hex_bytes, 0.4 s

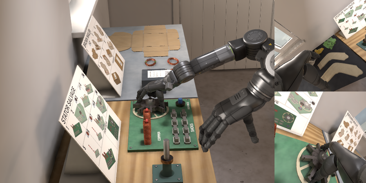R 9 903 1636, -19 98 8, -88 -21 42, 96, tips 15 -11 124, 23 104 125, 6 105 125, -10 40 65, -22 40 58. L 183 579 866, 1 100 0, 100 -1 2, 96, tips 15 12 123, 21 -106 124, 4 -106 125, -13 -107 122, -28 -104 102. Base. Camera 939, -2 45 89, 100 5 0

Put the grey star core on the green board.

80881378280080080000080080080080080080080080080080080080080B7F380B800800800800800800000800800800800800800800800800800800800800800800800800800
